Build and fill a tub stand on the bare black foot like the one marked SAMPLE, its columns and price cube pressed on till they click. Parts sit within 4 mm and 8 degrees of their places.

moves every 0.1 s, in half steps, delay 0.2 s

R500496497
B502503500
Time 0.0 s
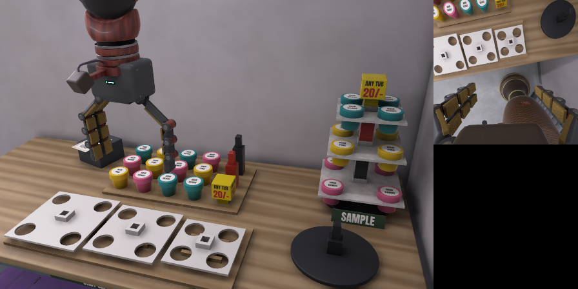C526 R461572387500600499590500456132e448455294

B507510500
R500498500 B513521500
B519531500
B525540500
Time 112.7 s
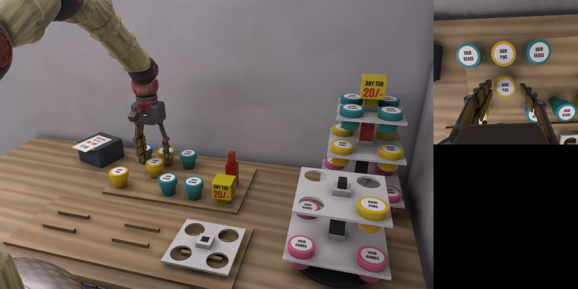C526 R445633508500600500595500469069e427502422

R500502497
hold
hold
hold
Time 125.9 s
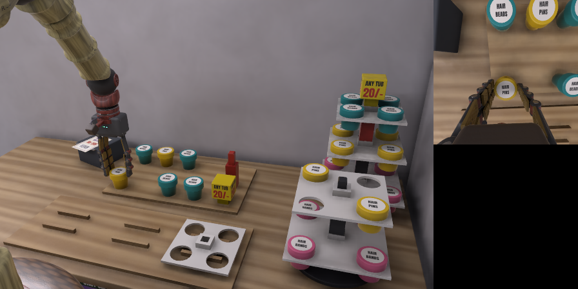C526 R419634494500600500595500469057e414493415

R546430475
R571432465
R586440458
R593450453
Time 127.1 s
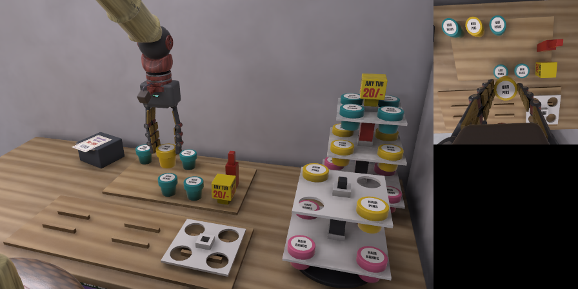C526 R466605473499600500595501469057e433475391

R600466452
R600466452
R600466452
R600468452
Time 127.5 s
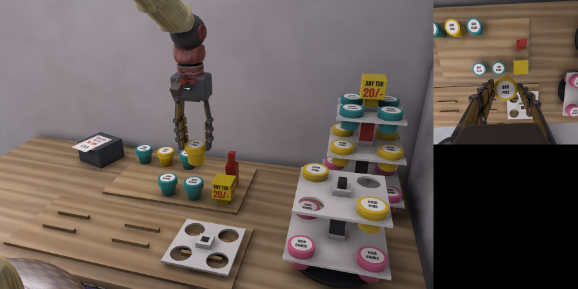C526 R487598464499600500595501469057e441473385

R600468452
R600468452
R599470453
R598472452
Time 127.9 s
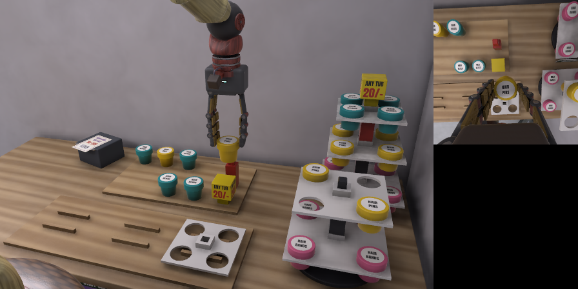C526 R508592454499600500595501469057e449473381

R599470453
R599474450
R600474452
R600476452
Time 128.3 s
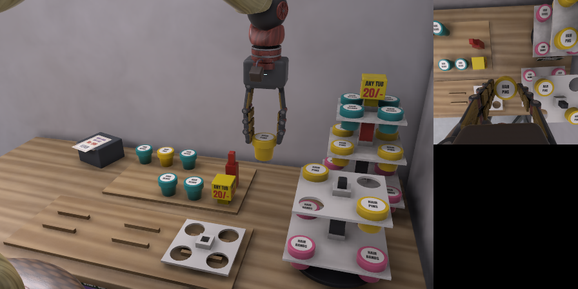C526 R530587445499600500595501469056e459476378

R599478453
R599482453
R598486452
R598492452
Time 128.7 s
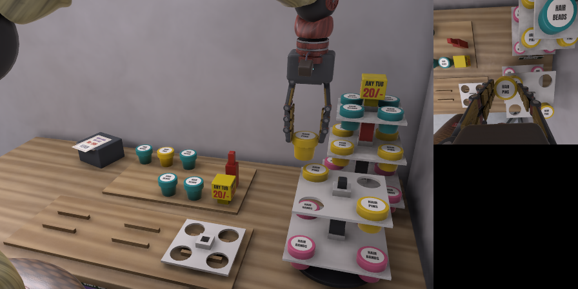C526 R552583435499600500595501469056e471482376

R596500453500498497500
R581516461
R561528470
R533530482
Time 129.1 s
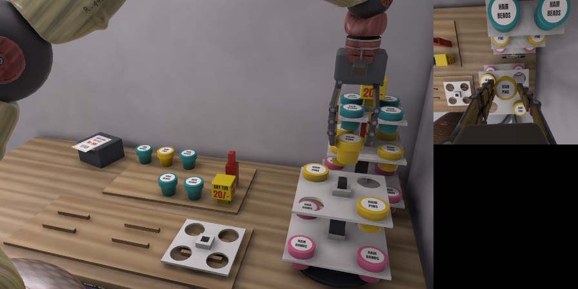C526 R573582425499600500595501470056e484492375

R513524493
R499510499
R496500499
hold
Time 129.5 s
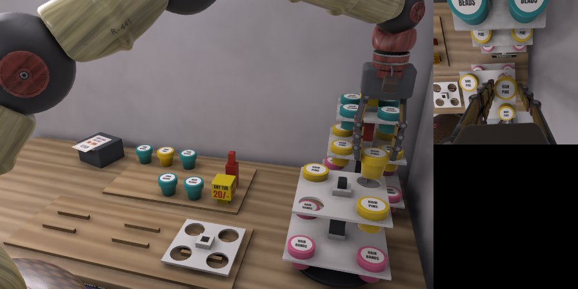C526 R580589422500600500595500470056e487496375

hold
hold
hold
R494494500
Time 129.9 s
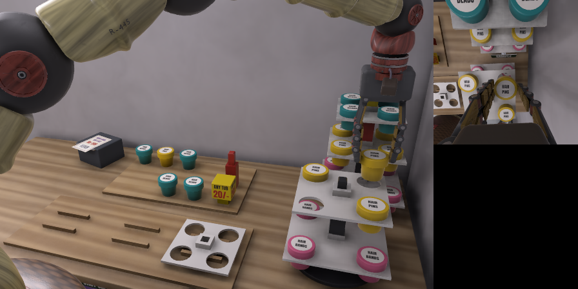C526 R580589422500600500595500470056e487496374

R490494502
hold
hold
hold
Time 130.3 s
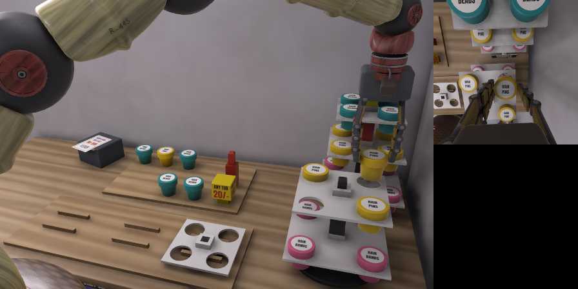C526 R579589423500600500595500470056e487495375

hold
hold
hold
R496506499
R496520499
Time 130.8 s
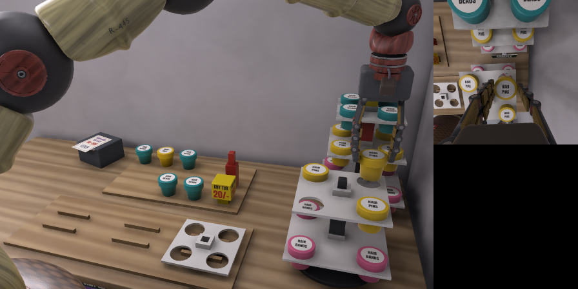C526 R579589423500600500595500470056e487496375

R496530499
R497532500
R497532500
R496530499
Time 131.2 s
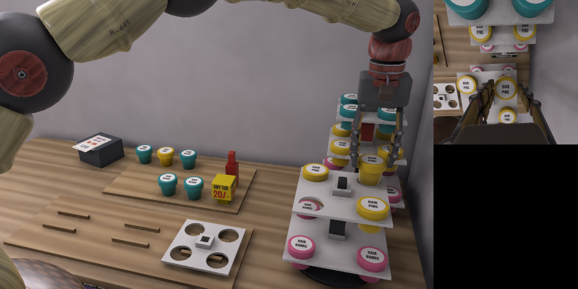C526 R579594423500600500595500470056e488497375

R496522499
R496514499500500500512
R499504499
R499500499
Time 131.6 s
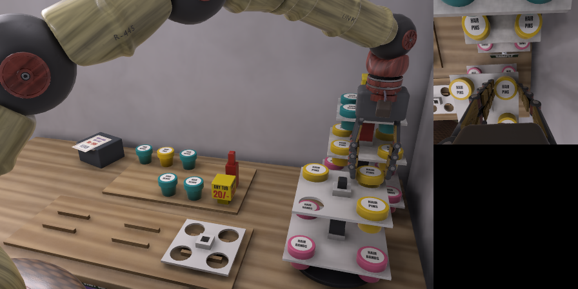C526 R579601423500600500595500470056e489499376

hold
hold
hold
hold
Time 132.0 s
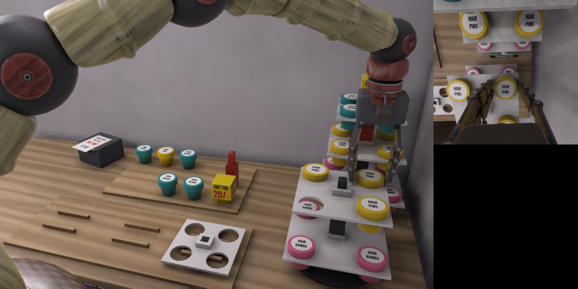C526 R579601423500600500595500470068e489500376

hold
R496478499
R494460500
R485448508
R468452519
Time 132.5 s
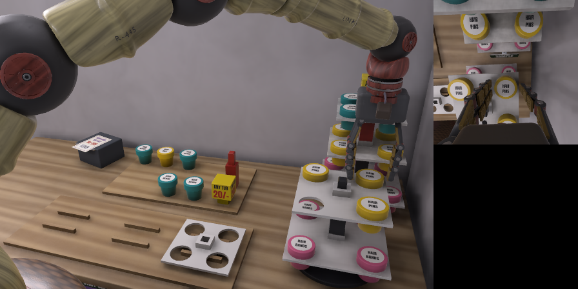C526 R579598423500600500595500470069e488498375

R446464543
R425480559500502500500
R413498569
R410504569
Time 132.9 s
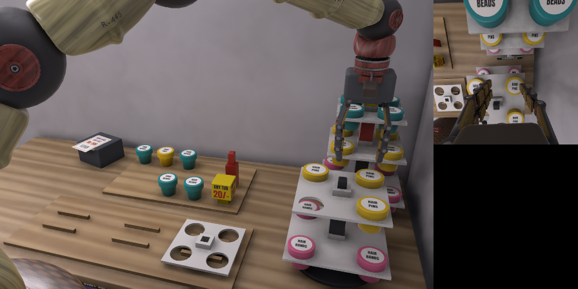C526 R570591431500600500595500470069e481492378

R410512569
R412512571
R412516571
R412518571501502501500
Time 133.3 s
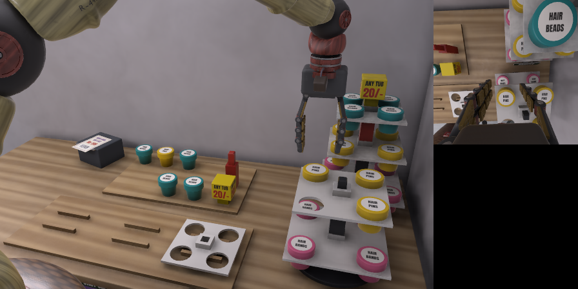C526 R551594446500600500595500469069e472488384

R411518568
R411520568
R413522569500502500500
R412522571
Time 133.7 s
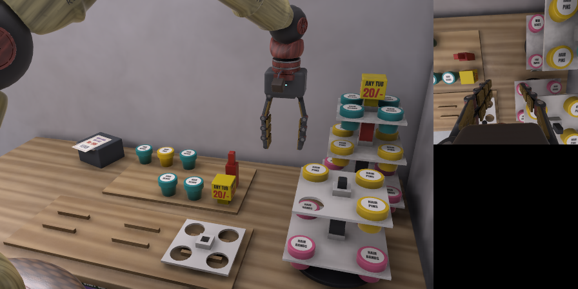C526 R533598460500600500595500468069e464487390

R413522569
R413524569
R414524568501502501500
R414524568
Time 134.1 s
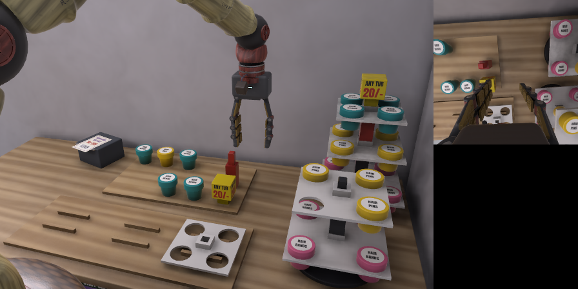C526 R515604475501600499594499467069e456489398

R414524568
R413526569
R414526568501502501500
R416526569
